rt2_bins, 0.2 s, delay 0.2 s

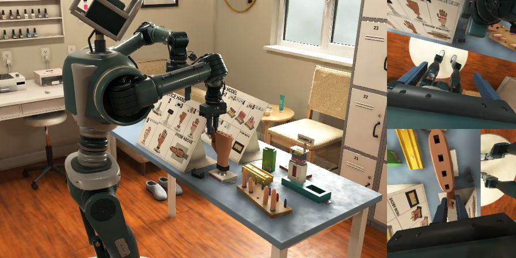R 482 56 183, 0 1 -100, -97 -25 0, 19. L 336 65 356, 0 0 -100, 21 -98 0, 110. Base. Camera -261 -1443 806, 38 86 -35, 92 -40 1

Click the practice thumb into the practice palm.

0 128 128 128 128 128 128 254 128 128 128 128 128 128 1 128 128 128
